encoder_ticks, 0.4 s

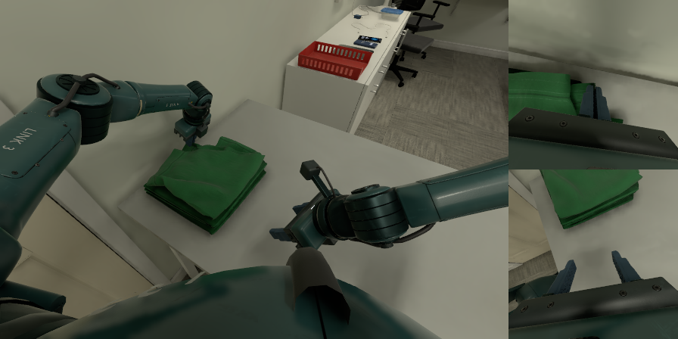R joints 101 29 -125 132 -140 42 -111, 350 -4 931, 31 48 -82, 84 -54 0, 67. L joints 84 24 -118 44 -96 67 -84, 631 351 851, 12 36 -92, 93 -36 -2, 3. Torso joints 430. Base. Head 12 48. Camera 106 16 1356, 65 14 -74, 21 -98 0
3200,2376,628,3545,457,2526,789,67,3001,2322,709,2551,957,2806,1096,3,430,0,0,2048,2184,2595

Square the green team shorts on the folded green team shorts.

3200,2376,628,3545,457,2527,789,67,2996,2314,717,2532,967,2805,1081,28,430,0,0,2048,2185,2595
